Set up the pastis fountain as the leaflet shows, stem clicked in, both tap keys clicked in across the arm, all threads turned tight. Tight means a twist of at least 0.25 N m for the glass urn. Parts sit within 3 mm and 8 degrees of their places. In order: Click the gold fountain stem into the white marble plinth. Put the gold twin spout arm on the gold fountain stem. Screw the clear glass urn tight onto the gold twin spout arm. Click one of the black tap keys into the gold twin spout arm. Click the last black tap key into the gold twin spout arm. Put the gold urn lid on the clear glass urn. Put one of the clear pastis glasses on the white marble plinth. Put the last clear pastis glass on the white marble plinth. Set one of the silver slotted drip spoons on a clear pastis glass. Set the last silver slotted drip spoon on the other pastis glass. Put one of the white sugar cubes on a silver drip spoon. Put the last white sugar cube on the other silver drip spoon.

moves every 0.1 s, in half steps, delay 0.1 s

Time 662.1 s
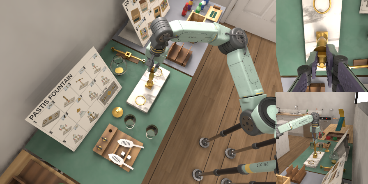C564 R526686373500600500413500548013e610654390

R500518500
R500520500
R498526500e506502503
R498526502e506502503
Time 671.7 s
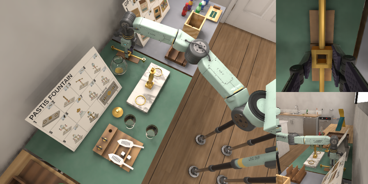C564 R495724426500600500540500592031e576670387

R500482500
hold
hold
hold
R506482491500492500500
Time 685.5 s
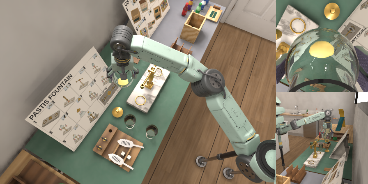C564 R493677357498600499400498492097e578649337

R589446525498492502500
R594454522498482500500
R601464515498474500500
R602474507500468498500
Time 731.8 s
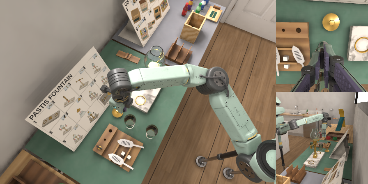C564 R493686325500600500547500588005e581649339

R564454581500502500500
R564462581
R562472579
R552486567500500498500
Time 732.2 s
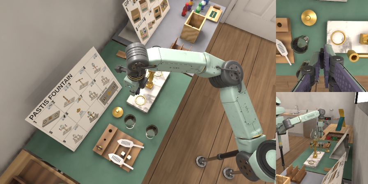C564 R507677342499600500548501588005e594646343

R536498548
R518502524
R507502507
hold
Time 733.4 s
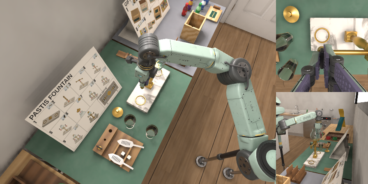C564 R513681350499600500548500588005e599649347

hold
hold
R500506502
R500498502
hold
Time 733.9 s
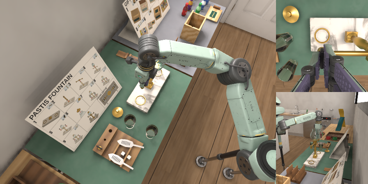C564 R513682350500600500548500588005e599649347

hold
R500500500
R500502500500500500520
hold
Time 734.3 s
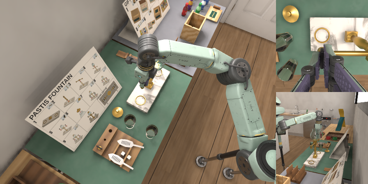C564 R513682350500600500548500588007e599649347

R500502500
hold
hold
hold
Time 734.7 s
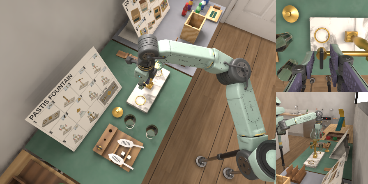C564 R513682350500600500548500588026e599649347

R500496500500500500490
R500478500
R495458493
R478446467
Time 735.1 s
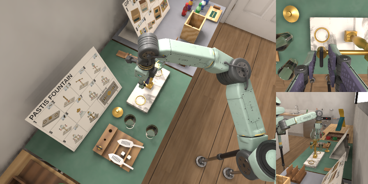C564 R513678350500600500548500588016e598647345

R458450441
R441472424
R436498419
R438522419500498500500
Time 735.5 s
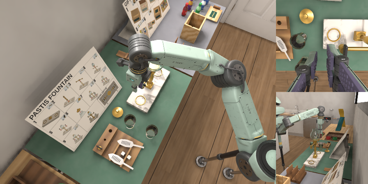C564 R502672336500600500548500588016e586643339

R440536421
R440546421
R443552426
R445558428
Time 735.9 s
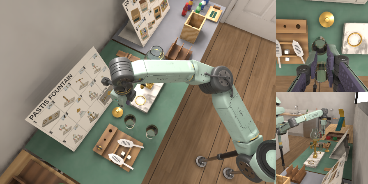C564 R490681319500600500547500588016e575646333

R448560433
R448562433
R450564433
R448566433
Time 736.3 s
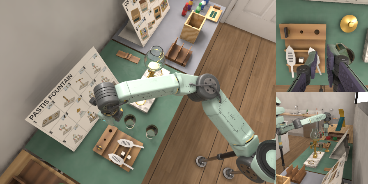C564 R479694305501600500547500588016e564652327

R448564433
R449564435
R453560438
R461550450500498502500
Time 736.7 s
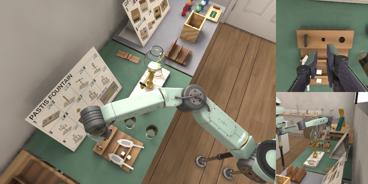C564 R468707291501600500547500588016e553659318

R472536464
R487518483
R495506493
hold
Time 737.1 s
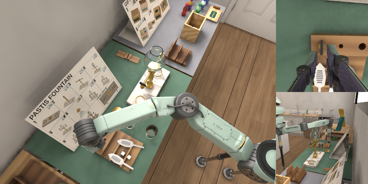C564 R464712286500600500547500588016e549661314

hold
R500518500
R500538500500502500500
R500550502
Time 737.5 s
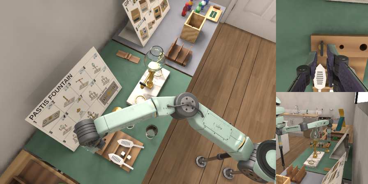C564 R464716286500600500547500588016e550663315

R500546500
R500536498
R500526500
R500514500
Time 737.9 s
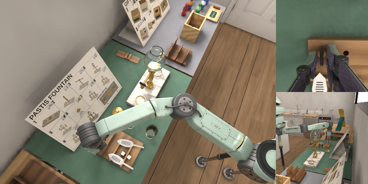C564 R464724286500600500547500588016e549667316

hold
hold
R500500500500500500484
hold
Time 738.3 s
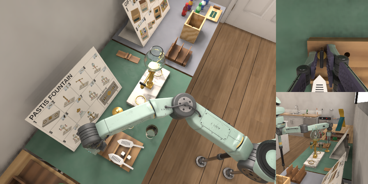C564 R464725286500600500547500588015e549667317

hold
hold
hold
hold
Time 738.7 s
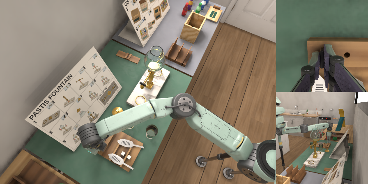C564 R464725286500600500547500588005e549667317

hold
hold
R500498500
R500484500
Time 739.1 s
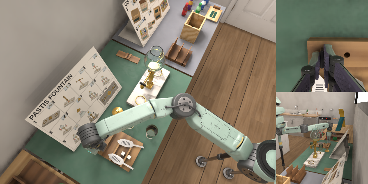C564 R464725286500600500547500588005e549667317

R500468500
R500458500
R500460500
R500474500
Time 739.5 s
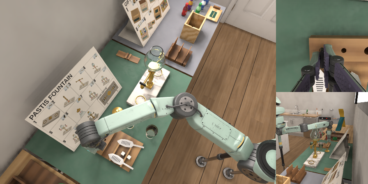C564 R464717286500600500547500588005e550664316

hold
hold
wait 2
R517492516
R537482531
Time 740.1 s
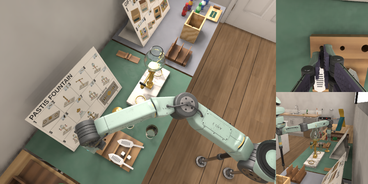C564 R464716286500600500547500588005e551663316

R560468550500502502500
R572462559
R580458562500500500500e574480569
R582458562
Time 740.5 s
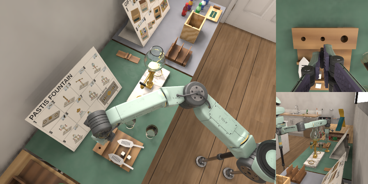C564 R477709297498600500548501588005e564658330

R582458562
R580456562500502498500
R582452561
R582450561500500500500
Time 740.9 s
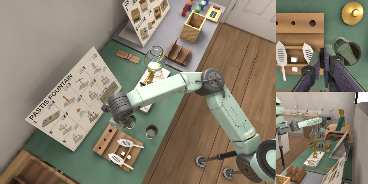C564 R494700310498600501548501587005e582653341

R580450558
R580450560
R580452560
R580454562
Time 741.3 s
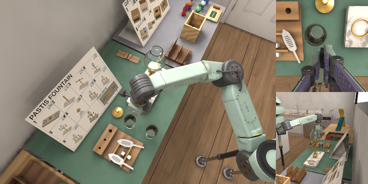C564 R511690322497600501548501588005e599649347

R580454562
R579454564500502498500
R577456568
R576458574
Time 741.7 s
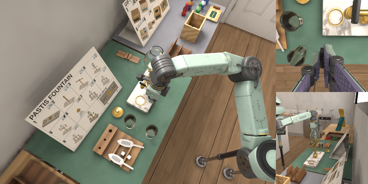C564 R527680335497600501549501587005e616647349

R569464576
R565468586
R558476591
R551480595500500498500
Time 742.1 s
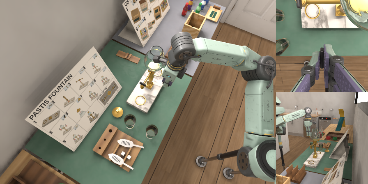C564 R542673352497600500549501587005e628647349

R542486602
R533492604e507496497
R516500607e489486494
R496506605502500498500
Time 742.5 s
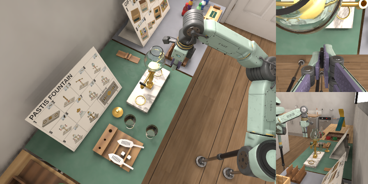C564 R550671373498600500549501587005e629647349

R471514598
R451524586502500498500
R447524563502500498500
R454518536
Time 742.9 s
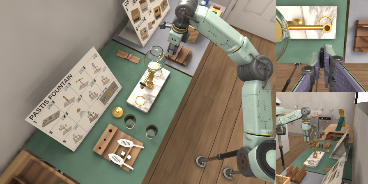C564 R544674392499600499549501587005e613648349

R473508515
hold
hold
R498500500
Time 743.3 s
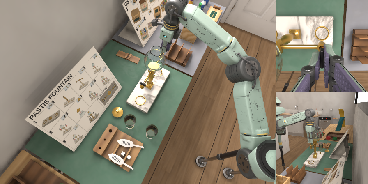C564 R539676396500600500549500587005e609648349

R498502500
R496508501
R496514501500498498500
R496520501
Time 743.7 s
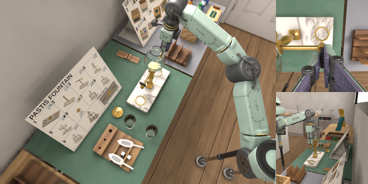C564 R539677396500600500548500588005e609649349

R498522502
R502522502
R500522500
R500524500
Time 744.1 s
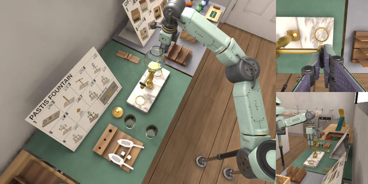C564 R539681396500600501548499588005e610651350

R500524500
hold
hold
R500506500
R500498500
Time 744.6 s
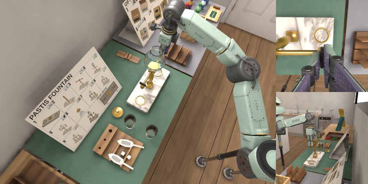C564 R539682396500600501548499588005e611651350

R500496500498500500500
hold
hold
R500500500
